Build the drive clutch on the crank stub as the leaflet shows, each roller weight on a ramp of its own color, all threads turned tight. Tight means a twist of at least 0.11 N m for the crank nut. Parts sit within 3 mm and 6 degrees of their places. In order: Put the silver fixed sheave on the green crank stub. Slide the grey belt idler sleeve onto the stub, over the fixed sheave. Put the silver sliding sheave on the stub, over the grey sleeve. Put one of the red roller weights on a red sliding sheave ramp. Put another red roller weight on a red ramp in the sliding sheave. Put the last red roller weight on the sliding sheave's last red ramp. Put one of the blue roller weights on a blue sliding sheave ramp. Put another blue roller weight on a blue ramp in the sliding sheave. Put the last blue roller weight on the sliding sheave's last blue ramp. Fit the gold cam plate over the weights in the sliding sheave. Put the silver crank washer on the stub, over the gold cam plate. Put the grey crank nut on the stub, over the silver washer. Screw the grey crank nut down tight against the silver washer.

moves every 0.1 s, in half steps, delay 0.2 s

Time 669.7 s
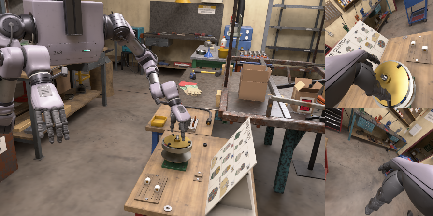C521 R426596440500600500559500420096t515488623i526605624m505606625r484606622l460602603e360608478 L524654562500600500441500581065t515507624i525399626m505457574r489460566l473462559e478585654

Li500499500
L501498497500502500500t500499500i499506501
L500484488500504500500t500495501i499510501
L498474471500508500500t500492501i499512501
L495478439500514500500t500490501i499511497
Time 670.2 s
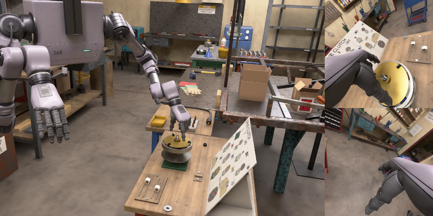C521 R426596440500600500559500420096t515488623i526605624m505606625r484606622l460602603e361608478 L524654562500600500442500581068t515511623i525400625m505457574r489460566l473462559e478584654

L489492408500520500500t500490500i499511492
L484506380500524500500t500490496i499510489
L484516373500526500500t500490491i499509488
L486522372500530500500t500490486i500504493
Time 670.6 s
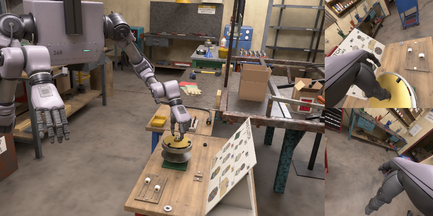C521 R426596440500600500559500420096t515488623i526605624m505606625r484606622l460602603e361608478 L522651548500600500451500587047t515498624i524416620m505457574r489460566l473462559e474597644

L486526372500532500500t500490488i500503496
L487526374500534500500t500495498
L486526372500536500500t500494502i499509497m500500498r500500498l500500499
L487524374499536498500t500499498i500502500m500500501r500500501l500500501
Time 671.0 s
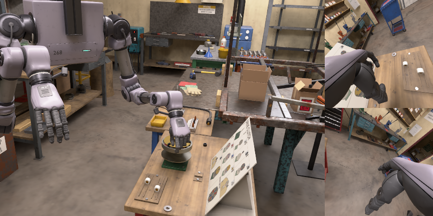C521 R426596440500600500559500420096t515488623i526605624m505606625r484606622l460602603e361608478 L519656521499600500471500596030t515485610i524423610m505457574r489460566l473462559e462618609

L485526375499534498500m500500501r500500501l500500501
L487526381499534498500t500500497r500500501
L488532394500532500500t500499501i500503499m500500499r500500499l500500499
L493548413500528500500t500499500i500499500m500499500r500500499l500500499
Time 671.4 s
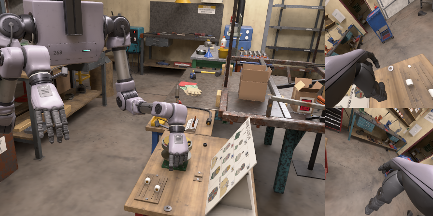C521 R426596440500600500559500420096t515488623i526605624m505606625r484606622l460602603e361608478 L516661495500600500496500600026t515482609i523426610m505457574r489460566l473462560e460620578

L493570432500526500500t500500499i500499500m500499500r500499500
L495594458499520498500m500500501r500500501
L498608478499514498500l500500501
L499594494499506498500
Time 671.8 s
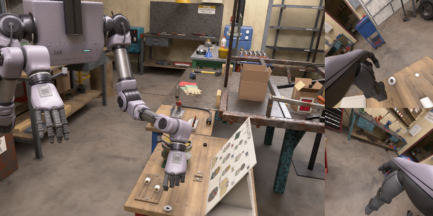C521 R426596440500600500559500420096t515488623i526605624m505606625r484606622l460602603e361608478 L514672478499600500516500599026t515482609i523426610m505456574r489460566l473462559e465614559

L501570502
L502536503
L502514503500500500500
hold
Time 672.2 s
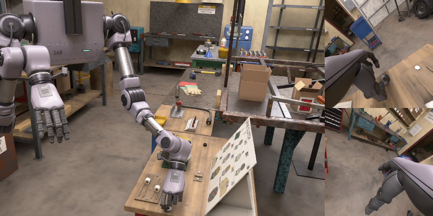C521 R426596440500600500559500420096t515488623i526605624m505606625r484606622l460602603e361608478 L513689476500600500521500598026t515482608i523426610m505456575r489460566l473462560e470609552

hold
L500500500
hold
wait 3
L501506502t500499500
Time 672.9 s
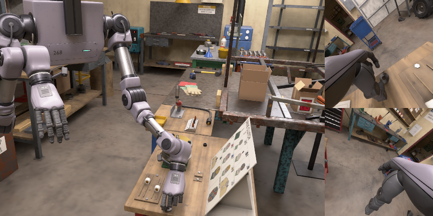C521 R426596440500600500559500420096t515488623i526605624m505606625r484606622l460602603e360608478 L514690476500600500521500598026t515482608i523426610m505456575r489460566l473462560e471608552

L501514502
L501524502
L501528502
L500524500
L500518500
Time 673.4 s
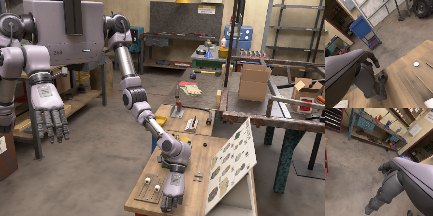C521 R426596440500600500559500420096t515488623i526605624m505606625r484606622l460602603e360608478 L514693476500600500521500598025t516481608i523426610m505456575r489460566l473462560e472607550

L500510500
hold
hold
Lt500498500i500501500
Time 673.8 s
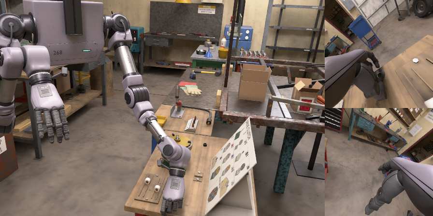C521 R426596440500600500559500420096t515488623i526605624m505606625r484606622l460602603e360608478 L514696476500600500521500598025t516481608i523426609m505456575r489460566l473462560e475604548

Lt500495500i500505500
hold
Li500504500
Li500504500
Lt500499500i500504500
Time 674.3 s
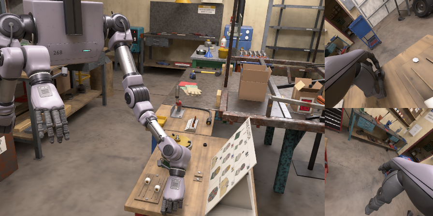C521 R426596440500600500559500420096t515488623i526605624m505606625r484606622l460602603e360608478 L514696476500600500521500598019t516477608i523430609m505456575r489460566l473462560e475604548

Lt500498501i500504501
Lt500497501i500504501
Lt500501500i500500501m500500499
Lt500498499i500502499m500500498r500500498l500500499
